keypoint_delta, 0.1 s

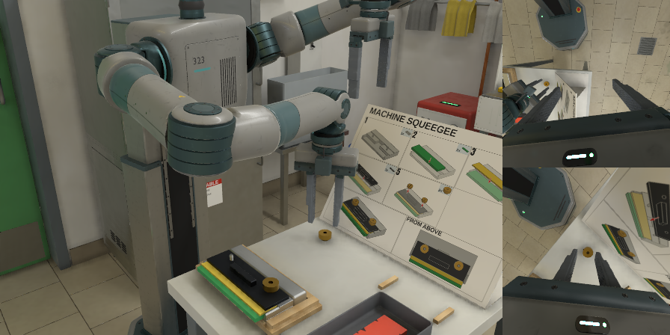R 151 527 935, 0 100 -1, 95 0 -32, 44. L 280 284 1146, 0 100 0, 66 0 75, 128. Base. Camera 579, -1 39 92, 100 2 0

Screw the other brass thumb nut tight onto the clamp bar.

R501506498 L500500500500500500500500500 B500500500
